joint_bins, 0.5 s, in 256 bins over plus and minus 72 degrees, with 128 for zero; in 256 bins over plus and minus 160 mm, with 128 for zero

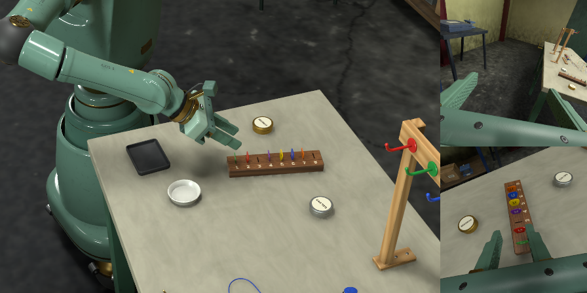R joints -40 107 31 109 -85 18 -11, 570 -350 86, 67 40 -63, 51 -86 0, 38. L joints -1 43 55 127 -103 80 -48, 428 416 252, 85 -50 -15, -51 -86 -2, 110. Torso joints 263. Camera 1041 -1468 1097, -31 69 -65, 91 42 1

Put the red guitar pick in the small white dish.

115 132 135 122 140 122 117 88 128 128 128 128 128 128 128 255 128
